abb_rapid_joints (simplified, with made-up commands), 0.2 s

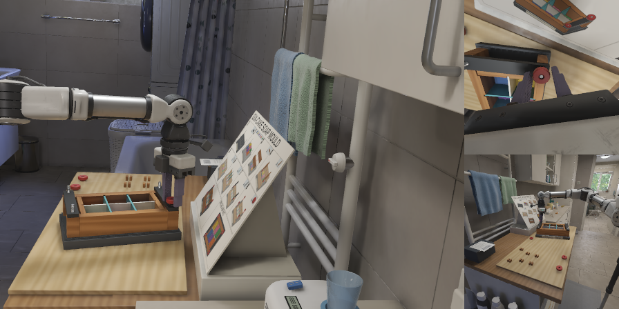R joints 60 106 -97 79 -73 87 164, 799 -204 116, 0 1 -100, 55 -83 -1, 37. Torso joints 616. Camera 760 -1424 552, 14 96 -25, 99 -13 7
MoveAbsJ [59.8,105.7,-96.6,78.9,-72.9,86.6,164.1], v10, fine, tool0;
g_MoveTo 36.8;
Set_torso [616.0];

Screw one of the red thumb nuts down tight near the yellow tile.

MoveAbsJ [59.8,104.5,-95.1,78.7,-74.4,88.0,140.4], v30, fine, tool0;
